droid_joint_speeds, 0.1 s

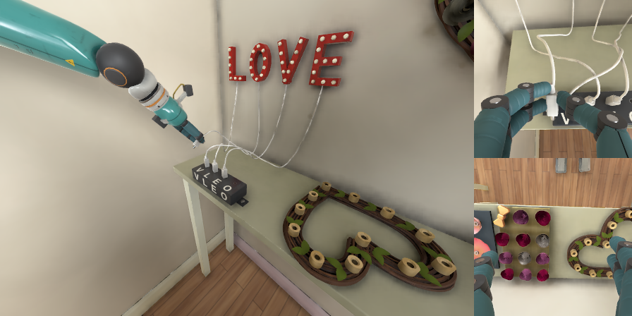R joints 79 64 -58 116 94 -96 -21, 396 -191 242, 0 0 -100, 0 100 0, 126, tips 0 -75 146, 12 74 147, -12 74 147. L joints 22 95 -38 118 -130 37 -45, 452 427 132, 62 -3 -79, -14 -99 -8, 6, tips 0 11 144, 12 -10 145, -12 -12 146. Torso joints 487. Base. Head 39 29. Camera 179 57 310, 68 55 -48, 63 -78 0

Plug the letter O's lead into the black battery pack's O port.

[0.00, 0.00, 0.00, 0.00, 0.00, 0.00, 0.00, 0.00, 0.000, 0.000, 0.000, 0.000, 0.000, 0.000, 0.000, 0.000, 0.000, -0.66, -0.20, 0.44, 0.49, -1.55, 0.20, 1.17, 1.00, 0.000, 0.000, 0.000, 0.000, 0.000, 0.000, 0.000, 0.000, 0.000, 0.000, 0.000, 0.000, 0.00, 0.00, 0.00]
